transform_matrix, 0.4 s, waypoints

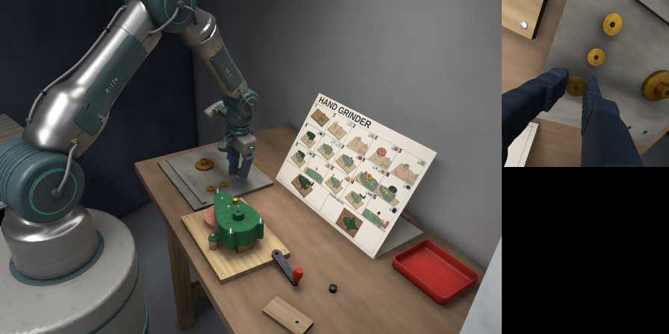R 607 35 57, 2 13 -99, 20 97 13, 23. Base. Camera -213 -674 759, 66 52 -54, 62 -78 1
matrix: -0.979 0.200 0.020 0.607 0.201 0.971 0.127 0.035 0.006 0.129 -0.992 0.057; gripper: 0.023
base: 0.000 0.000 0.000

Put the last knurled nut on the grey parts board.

matrix: -0.929 0.367 0.054 0.617 0.371 0.920 0.125 0.047 -0.004 0.137 -0.991 0.024; gripper: 0.010
